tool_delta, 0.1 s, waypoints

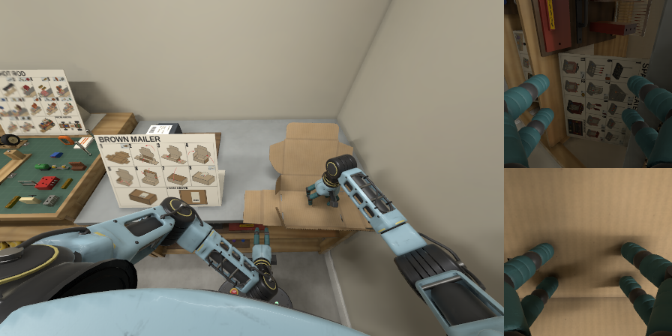R 282 635 336, 0 100 0, -100 0 3, 60, tips 19 -38 131, 19 38 131, -19 40 131, -19 -38 131. L 40 707 190, 6 66 75, -1 -75 67, 70, tips 18 43 131, 19 -43 131, -19 -43 131, -19 43 131. Base. Camera 1432, 0 78 62, 100 0 0

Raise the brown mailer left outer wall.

R501499512499500500501t500501501i500501501m500499500r500501501 L500516511502500500501t500500500i500500500m500500500r500500500 B499501500
